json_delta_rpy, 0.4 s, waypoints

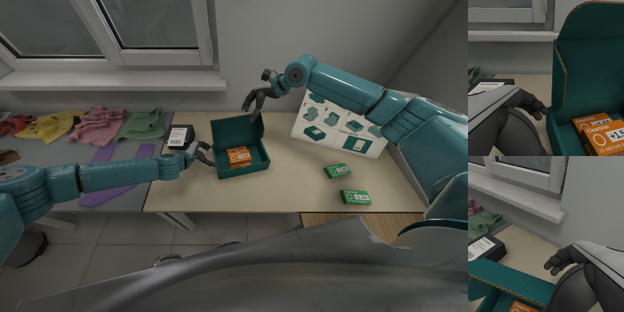R 558 -171 250, -19 52 -83, 97 -1 -23, 84, tips 15 -3 124, 21 96 125, 4 96 125. L 503 0 99, 4 -64 -76, -99 -11 4, 80, tips 15 1 124, 21 -94 126, 4 -94 125. Base. Head -13 56. Camera 115 -16 645, 55 -12 -83, -22 -98 0

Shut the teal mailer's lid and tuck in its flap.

{"right": {"position": {"x": -3.8, "y": 89.4, "z": 0.0}, "rotation": {"roll": -2.6, "pitch": 3.8, "yaw": 3.3}, "grip": 0.88, "thumb": {"thumb_x": 0.2, "thumb_y": -0.6, "thumb_z": 0.1}, "index": {"index_x": 0.0, "index_y": 0.2, "index_z": 0.0}, "middle": {"middle_x": 0.0, "middle_y": 0.2, "middle_z": 0.0}}, "left": {"position": {"x": -0.3, "y": 0.8, "z": 0.4}, "thumb": {"thumb_x": 0.0, "thumb_y": 0.9, "thumb_z": 0.1}, "index": {"index_x": 0.0, "index_y": 0.1, "index_z": -0.5}, "middle": {"middle_x": 0.1, "middle_y": -0.1, "middle_z": -0.3}}}
